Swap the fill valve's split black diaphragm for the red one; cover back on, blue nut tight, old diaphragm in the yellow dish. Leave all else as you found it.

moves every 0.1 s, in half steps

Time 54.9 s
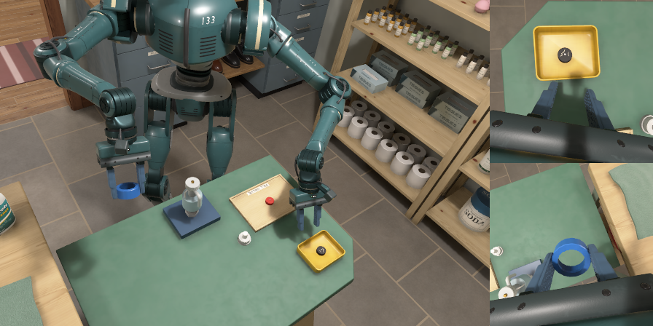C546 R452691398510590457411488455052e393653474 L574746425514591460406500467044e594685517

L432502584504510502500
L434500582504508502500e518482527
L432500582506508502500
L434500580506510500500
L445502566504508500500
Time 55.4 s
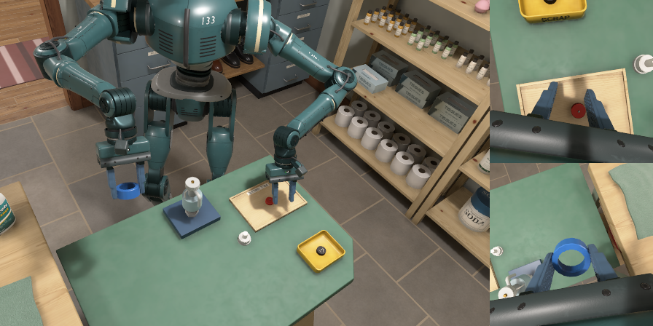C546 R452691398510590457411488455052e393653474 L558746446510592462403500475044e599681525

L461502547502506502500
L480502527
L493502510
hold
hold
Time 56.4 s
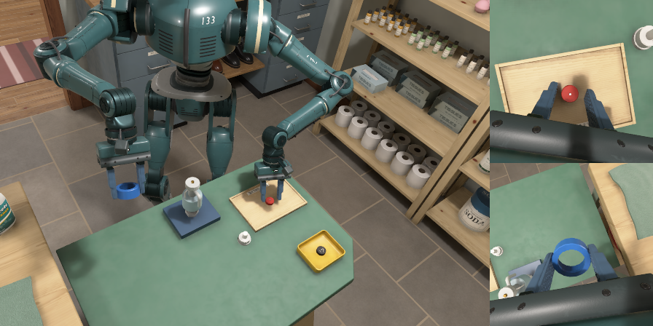C546 R452691398510590457411488455052e393653474 L549754452508593463402500478044e597686525

L500524502
L500514500
L500504500
hold
L500500500500500500480
L500500500
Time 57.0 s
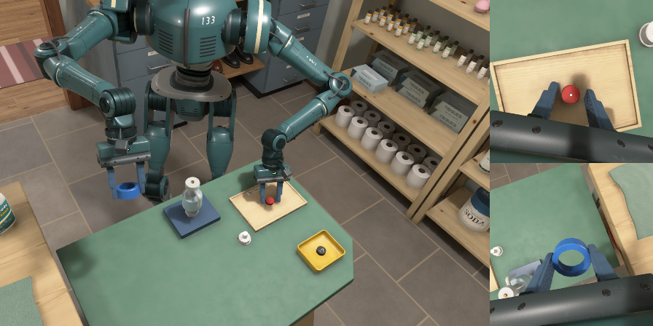C546 R452691398510590457411488455052e393653474 L549756453508592463402500478039e596687525

hold
hold
hold
hold
L496474498
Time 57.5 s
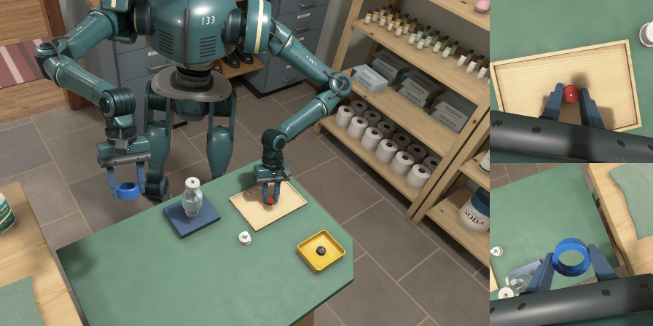C546 R452691398510590457411488455052e393653474 L549756453508593463402500478026e596687525

L488446497500504500497
L466432492500512500500
L443430488500518500500
L429430485502520500500
L425432485502522500500
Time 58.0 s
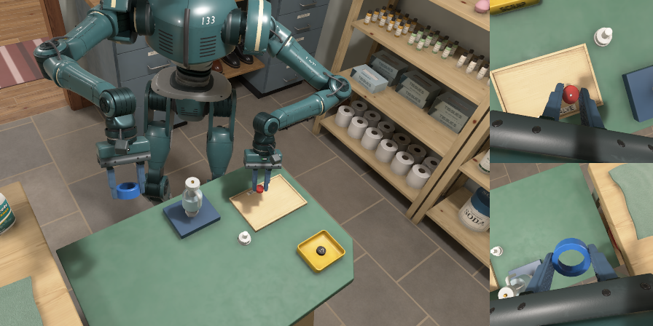C546 R452691398510590457411488455052e393653474 L536737450503593463400500492025e594686518

L423430485500524500500
L425432485500522500500e464500439
L425432485500522500500
L423432485500524500500
L419438484500524500500
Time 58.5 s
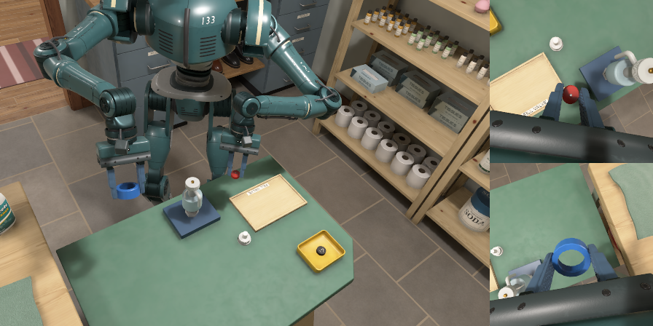C546 R452691398510590457411488455052e393653474 L514718446495593463401500515025e584687501

L413446482500524500500
L407462482500524500500
L405476481500524500500
L419490484500520502500
L439496490500514502500
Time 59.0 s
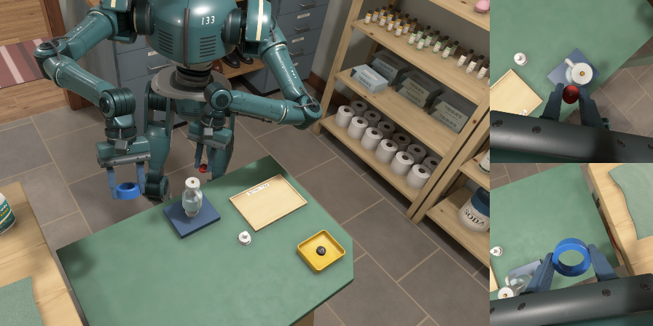C546 R452691398510590457411488455052e393653474 L491710442487593465406500535025e565686486

L466500494
L490500497
hold
L500500500
L498502498
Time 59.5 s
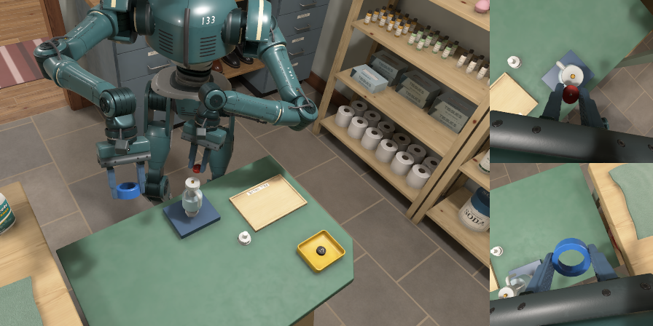C546 R452691398510590457411488455052e393653474 L488710441486593465407500536025e562686484

L495506486500502500500
L490512475
L488514471
L490516473
L493514483
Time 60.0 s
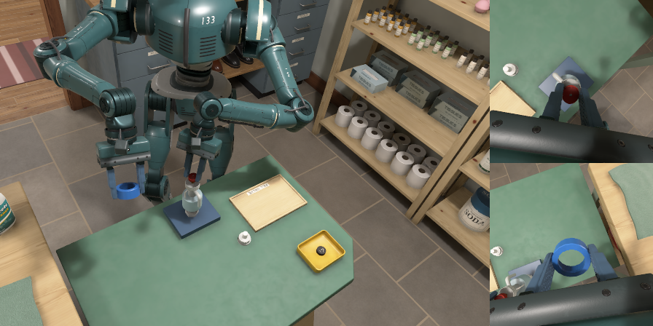C546 R452691398510590457411488455052e393653474 L485714435486593465407500537025e559686482

L498512496
L500510500
L502510502
L502510500
L500510500
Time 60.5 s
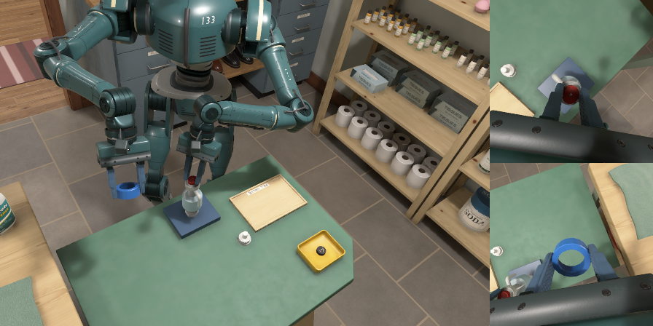C546 R452691398510590457411488455052e393653474 L485716434486592465407500537025e559687483

L500510502
hold
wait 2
L500502502500500500518
hold
hold
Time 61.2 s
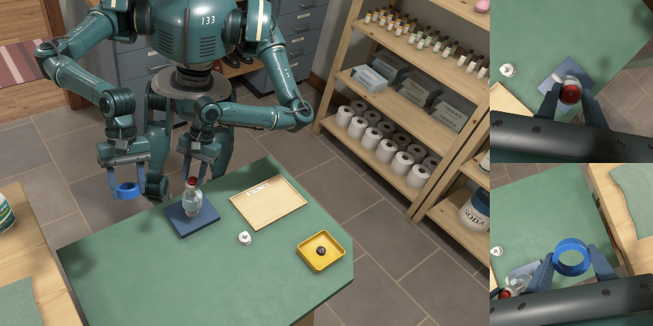C546 R452691398510590457411488455052e393653474 L485717435486592465407500537039e559688483

hold
hold
hold
L504474496500498500490
L513454493
L539462483500494500500
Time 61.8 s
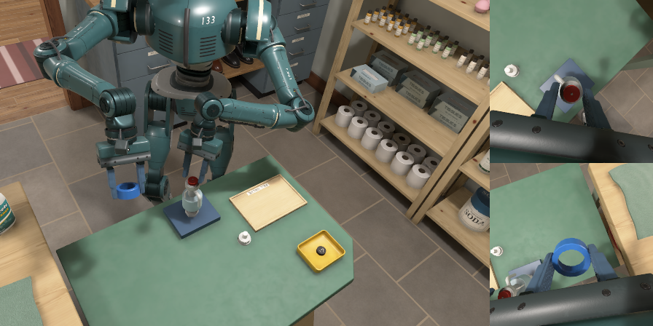C546 R452691398510590457411488455052e393653474 L486713434486592464407500536038e559685482

L566484470500488500500
L583506464500484500500
L587524462498482500500
L585542464498482500500
L579558465498482500500
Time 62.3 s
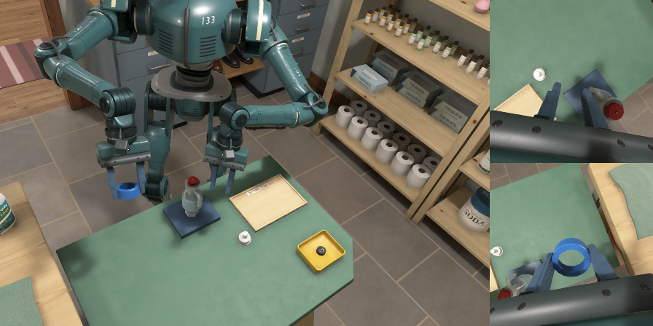C546 R452691398510590457411488455052e393653474 L508714425491592462403500522033e571685488

L568572471498482500500
L556580476498484500500
L552586478498484500500
L548584479498484500500
L541572485498486500500
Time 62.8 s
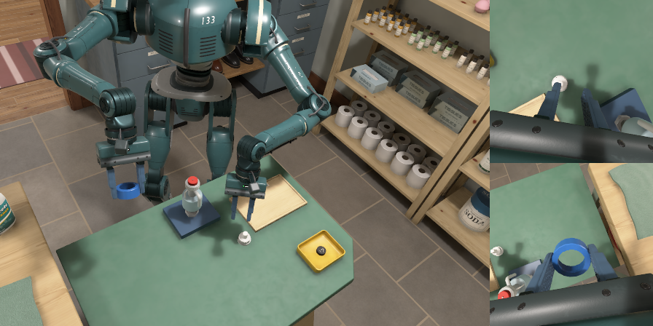C546 R452691398510590457411488455052e393653474 L524736417497592460400500506033e575691496

L529552488498490500500
L515526493
L502508498
L500500500
hold
L500502500
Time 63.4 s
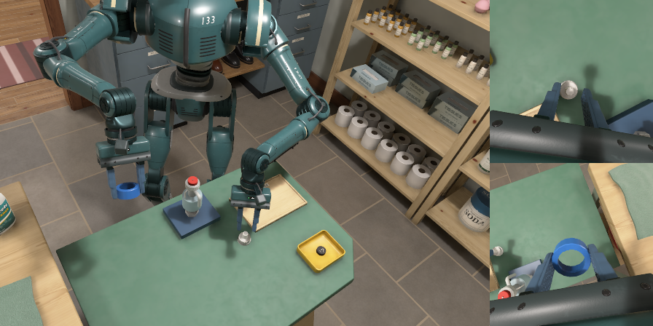C546 R452691398510590457411488455052e393653474 L528744415499591459400500502033e575693497

L500520500
L498540500
L498544500
L500536500
L500518500
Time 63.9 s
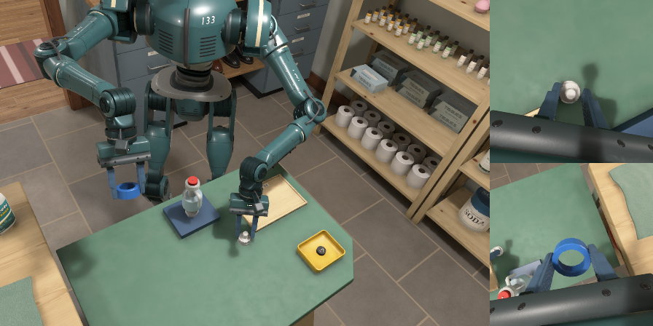C546 R452691398510590457411488455052e393653474 L528753415499591459400500502033e573696498

L500506500
hold
L500500500500500500474
hold
hold
hold
